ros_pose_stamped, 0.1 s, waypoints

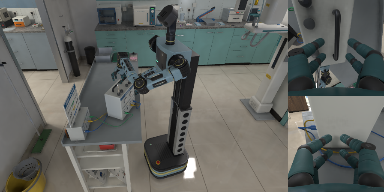R 290 -256 919, 61 75 -26, 77 -63 0, 15, tips 19 -15 131, 19 16 131, -19 15 131, -19 -15 131. L 425 -135 1167, 20 -16 -97, 75 -61 26, 45, tips 19 31 131, 19 -31 131, -19 -31 131, -19 30 132. Base. Camera 587 1112 1928, -23 -77 -60, -95 30 -1
right_pose: {position: {x: 0.2899, y: -0.2560, z: 0.9194}, orientation: {x: -0.717, y: -0.340, z: -0.549, w: 0.262}}
right_gripper: {position: 0.0149}
right_thumb: {thumb_x: 0.0187, thumb_y: -0.0153, thumb_z: 0.1309}
right_index: {index_x: 0.0186, index_y: 0.0158, index_z: 0.1313}
right_middle: {middle_x: -0.0186, middle_y: 0.0153, middle_z: 0.1310}
right_ring: {ring_x: -0.0186, ring_y: -0.0151, ring_z: 0.1309}
left_pose: {position: {x: 0.4252, y: -0.1355, z: 1.1675}, orientation: {x: 0.896, y: 0.425, z: 0.056, w: 0.118}}
left_gripper: {position: 0.0450}
left_thumb: {thumb_x: 0.0188, thumb_y: 0.0306, thumb_z: 0.1313}
left_index: {index_x: 0.0186, index_y: -0.0307, index_z: 0.1312}
left_middle: {middle_x: -0.0186, middle_y: -0.0306, middle_z: 0.1312}
left_ring: {ring_x: -0.0186, ring_y: 0.0302, ring_z: 0.1317}
base: {forward: 0.0000, left: 0.0000, turn_left: 0.000}

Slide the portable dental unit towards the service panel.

right_pose: {position: {x: 0.3001, y: -0.2445, z: 0.9200}, orientation: {x: -0.718, y: -0.342, z: -0.548, w: 0.260}}
right_gripper: {position: 0.0148}
right_index: {index_x: 0.0186, index_y: 0.0160, index_z: 0.1308}
right_middle: {middle_x: -0.0186, middle_y: 0.0157, middle_z: 0.1311}
right_ring: {ring_x: -0.0186, ring_y: -0.0154, ring_z: 0.1310}
left_pose: {position: {x: 0.4332, y: -0.1422, z: 1.1337}, orientation: {x: 0.896, y: 0.425, z: 0.057, w: 0.117}}
left_gripper: {position: 0.0449}
left_middle: {middle_x: -0.0186, middle_y: -0.0307, middle_z: 0.1312}
left_ring: {ring_x: -0.0186, ring_y: 0.0302, ring_z: 0.1316}
base: {forward: 0.0001, left: 0.0001, turn_left: -0.001}
